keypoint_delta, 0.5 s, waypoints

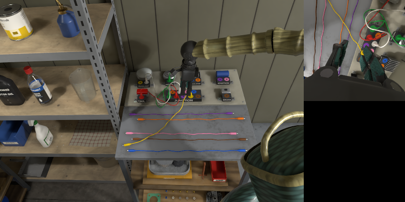R 94 864 871, -8 100 1, 6 0 100, 46. Base. Camera 1845, -6 73 68, 100 9 0

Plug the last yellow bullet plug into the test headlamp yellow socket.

R430493461495498494579500458 B500500500
